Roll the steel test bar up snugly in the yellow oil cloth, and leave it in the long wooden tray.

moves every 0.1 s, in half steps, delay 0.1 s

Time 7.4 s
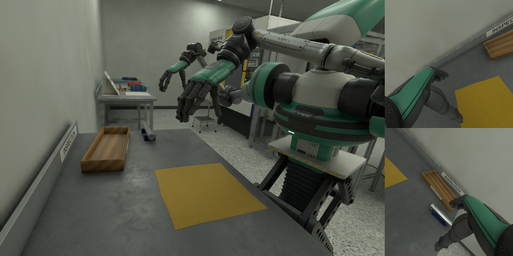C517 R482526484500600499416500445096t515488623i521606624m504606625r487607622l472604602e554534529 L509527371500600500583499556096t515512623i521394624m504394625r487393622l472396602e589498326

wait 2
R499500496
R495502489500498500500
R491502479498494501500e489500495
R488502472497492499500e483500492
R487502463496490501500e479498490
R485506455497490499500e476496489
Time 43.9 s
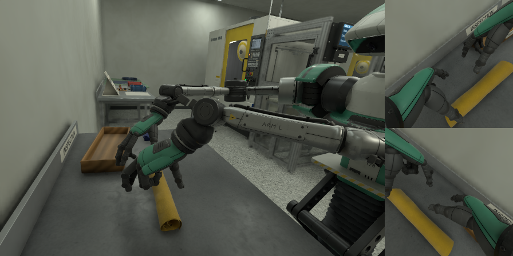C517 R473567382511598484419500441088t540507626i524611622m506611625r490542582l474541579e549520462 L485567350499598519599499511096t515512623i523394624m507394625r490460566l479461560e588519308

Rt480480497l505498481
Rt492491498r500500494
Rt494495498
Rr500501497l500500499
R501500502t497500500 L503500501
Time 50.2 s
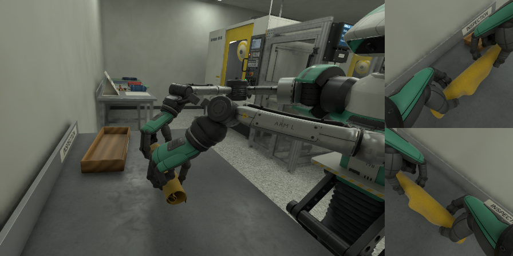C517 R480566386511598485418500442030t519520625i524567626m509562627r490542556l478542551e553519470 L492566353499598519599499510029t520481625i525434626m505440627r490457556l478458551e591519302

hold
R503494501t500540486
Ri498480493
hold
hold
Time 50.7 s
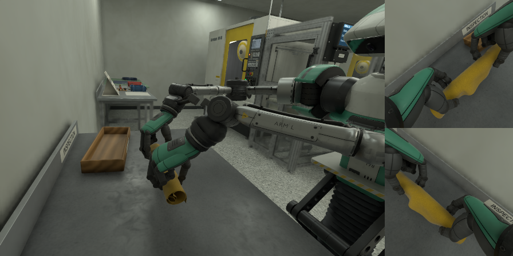C517 R480566386511598485418500442029t519520625i524566626m509561627r490543556l478542551e553519470 L492566353499598519599499510029t520481625i525434626m505440627r490457556l478458551e591519302

hold
hold
hold
hold
hold
hold
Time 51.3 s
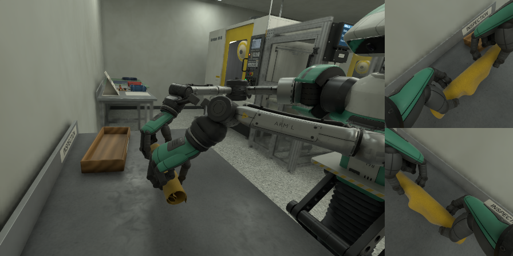C517 R480566386511598485418500442029t519520625i524566626m509561627r490543556l478542551e553519470 L492566353499598519599499510029t520481625i525434626m505440627r490457556l478458551e591519302

hold
hold
hold
hold
hold
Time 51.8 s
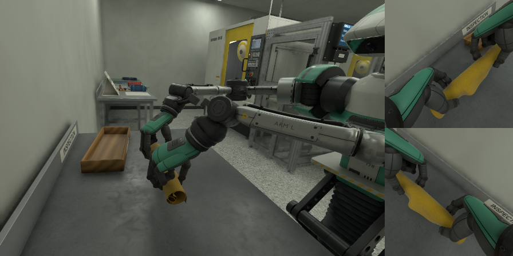C517 R480566386511598485418500442029t519520625i524566626m509561626r490543556l478542551e553519470 L492566353499598519599499510029t520481625i525434626m505440627r490457556l478458551e591519302

hold
hold
hold
hold
hold
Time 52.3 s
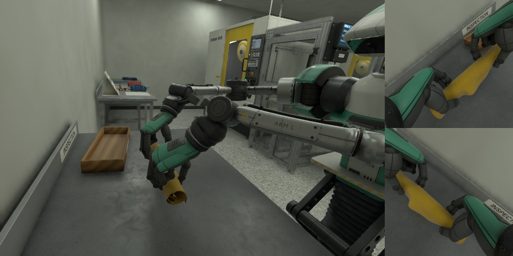C517 R480567386511598485418500442029t519520625i524566626m509561626r490543556l478542551e553519470 L492566353499598519599499510029t520481625i525434626m505440627r490457556l478458551e591519302

hold
hold
hold
hold
hold
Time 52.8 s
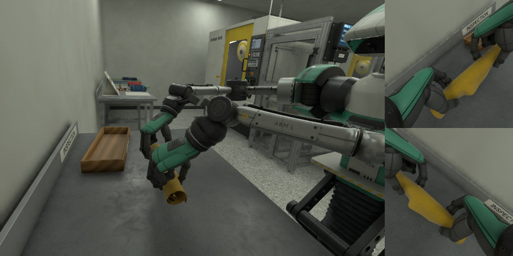C517 R480567386511598485418500442029t519520625i524566626m509561626r490543556l478542551e553519470 L492566353499598519599499510029t520481625i525434626m505440627r490457556l478458551e591519302

hold
hold
hold
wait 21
B502497500
B505489499
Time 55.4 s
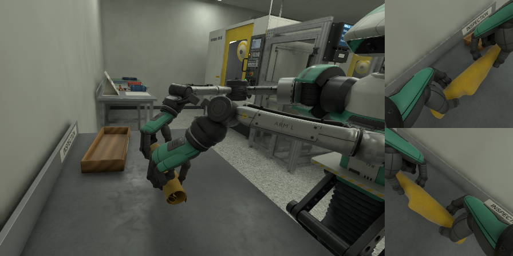C517 R480566386511598485418500442029t519520625i524566626m509561626r490543556l478542551e552519470 L492566353499598519599500510028t520481625i525434626m505440627r490457556l478458551e591519302

B510477497
B515466496
B520456494
B524448494
R499496503 B527442493
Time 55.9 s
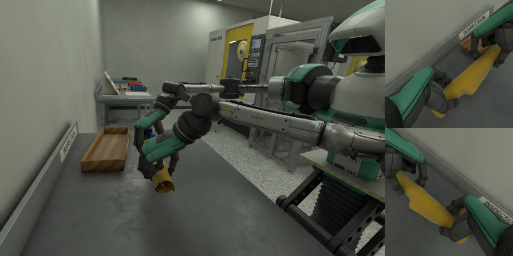C517 R469566399511598485418500443029t519520625i524566626m509561627r490543556l478542551e540519485 L480566366499598519600500509028t520481625i524434626m505440627r490457556l478458551e576519316

B529438493
B529436492
B529435492
B529437492
B527441493
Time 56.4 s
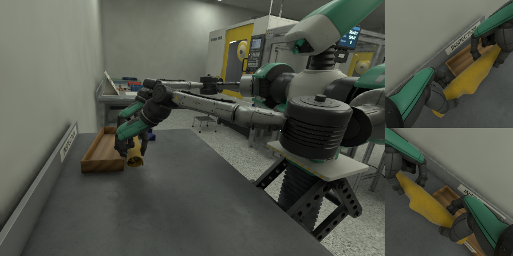C517 R442567432511598484416500446029t519520625i524566626m509561627r490543556l478542551e518519513 L453566398499598519600499506028t520481625i524434626m505440627r490457556l478458551e549519343

B524447494
R507492496500498500500 B521454495
B517463495
B512474496
B507485498
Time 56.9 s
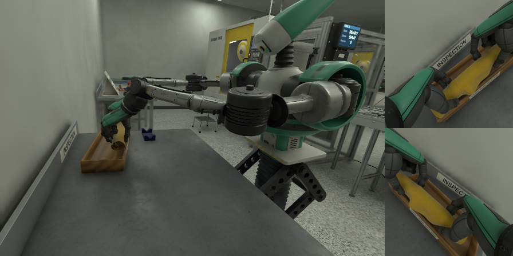C517 R426567453511598484415500447029t520520625i524566626m509561627r490543556l478542551e504519532 L435567419500598518600499504028t520481625i524434626m505440627r490457556l478458551e532519362

R508488494
hold
hold
hold
hold
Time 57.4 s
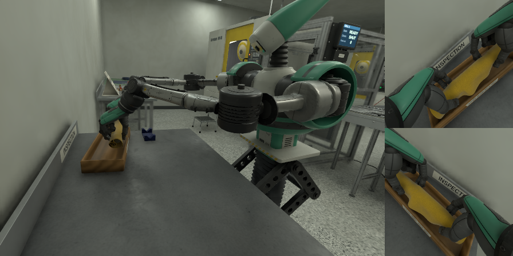C517 R426566452510598484415500447029t520520625i524566626m509561627r490543556l478542551e502519533 L435566419500598519600500504028t520481625i524434626m505440627r490457556l478458551e531519362

hold
hold
hold
hold
hold
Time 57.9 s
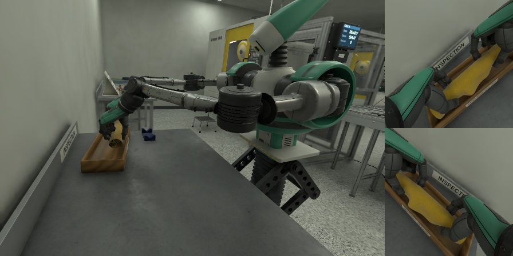C517 R425567453511598484415500447029t520520625i524566626m509561627r490543556l478542551e502519533 L435566419500598519600499504028t520481625i524434626m505440627r490457556l478458551e531519363

R484500498500504500500 L481498496500504500500
R471506495500506500500 L458506492500508500500
R468518495500506500500 L456518491500510500500
R478528495500504500500 L470528494
R488536496 L485534496
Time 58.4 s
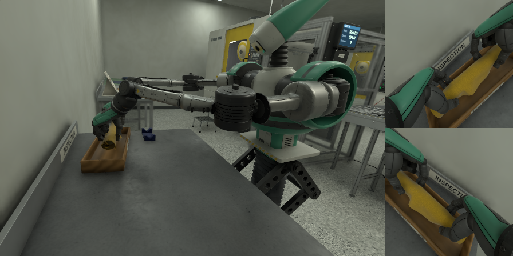C517 R419571452510598484413501451029t520520625i524566626m509561627r490543556l478542551e500521528 L427571418501598519600499499028t520481625i524434626m505440627r490457556l478458551e528521370

R496536498 L494536499
R502532499 L502532499
R506526501 L504526499
R508516502 L508516502
R512510504 L511512502
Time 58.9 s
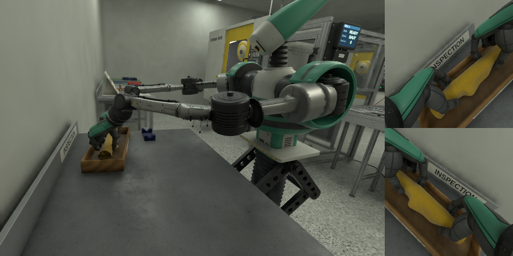C517 R418579452510598483413501451029t520520625i524566626m509561627r490543556l478542551e500525527 L427579418501598519600499499028t520481625i524434626m505440627r490457556l478458551e528525372

R517504503 L517506503
R517504503500502500500t499538487m497480490 L517506503t499462488
R513502501t498529492i498488496m497488494r500499502l500499501 L513504501t498471493i498513496m501511494r500501502l500501501
R507502500500500500500t496509498i499503499m497505498r500499503l500499503 L506502501t496491498i499497499m501492498r500501504l501503503
R504502499t495494499i499514499m497516499r500498508l501498506 Lt495505499i500487499m501479499r500504507l501502507
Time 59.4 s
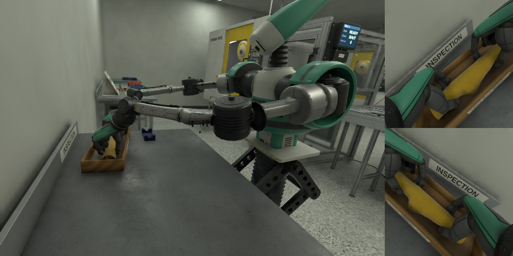C517 R421582452509598483412500452029t519520625i524567626m508562626r490542558l478541552e501525529 L429582418500598519600500499030t519481625i524433626m505439626r490458558l478460552e529527370

Rt496491500i500515500r500499505 Lt495508499i499485499r500502508
Rt497489500i500514500m499519500 Lt497510499i500487499m501484499
Rt499495500i500505500m499511500r500500502l500500502 Lt499505500i500494500m501495500l500500502
Rm498509500r500500502 Li500499500
Rt500501500i500498500r500500502l500500502 Lr500500501l500500501
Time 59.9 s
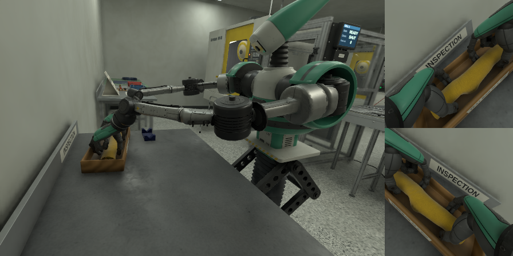C517 R421582453509598483412500452056t515511624i524583625m507581625r490541564l478539558e501525529 L429582419501598519600500499056t514489624i524417625m507418625r490460566l479461559e529527370

Li500502500
Rr500499501
Rr500499501
R498492501 L500492500
R498478501 L500478500
R498458501 L500458500e499476491
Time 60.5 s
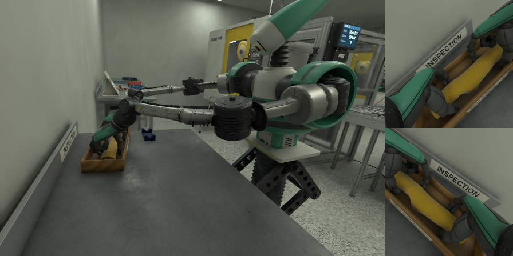C517 R421580453509598483412500452056t515512624i524581625m506584625r490540566l478539559e501525529 L429580419501598519600499499055t514488624i524419625m507418626r490460566l478461559e529526370

R500442500m500501501 L502442499e498468489
R505430504t500496500i500504500m500502500 L508428497t501504500i500496500m500496500e501464483
R514422510m501500500 L518422498
R523422523t500494500i500506500m501502500e513468530 L532422493t500505500i500495500m500495500
R532424534t500490500i500509500m501507500e520468542 L546426489t500508500i500491500m500492500
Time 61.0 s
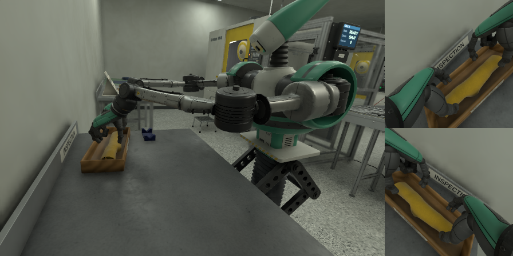C517 R423565454509598483412500452062t515509624i524585625m506586625r490540566l478539559e502519533 L431565418500598519600500499061t515491624i524416625m507415626r490460566l478461559e530518364

R538430542t500495500i500505500m500504500 L555428485t500504500i500496500m500496500
R541432545t500492500i500507500m500507500 L561432486t500507500i500493500m500493500
R533446536t500490500i500510500m500510500 L548444490t500510500i500490500m500490500
R518470519t500486499i500511500m500515500 L526472495t500515499i500488500m500485500
hold
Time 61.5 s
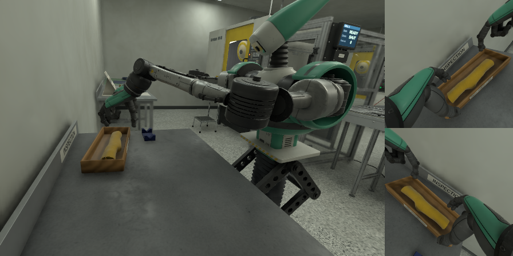C517 R431550463509598483412500452088t515495625i524599626m507598626r490540566l478539559e509514542 L444549415500598519600500499086t515503624i524402625m507403626r490460566l478461559e535513353

Ri500505499 Li500495499
Li500497499
Li500497499
L503498501
hold
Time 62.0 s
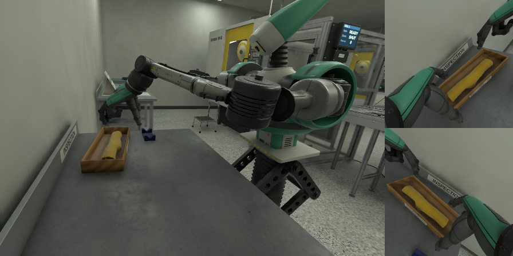C517 R431549464510598484412500452096t515488623i524604625m507607625r490540566l478539559e508514542 L443549415501598519600499499096t515512623i524394624m507394626r490460566l478461559e535514353

R500498500
hold
hold
hold
hold
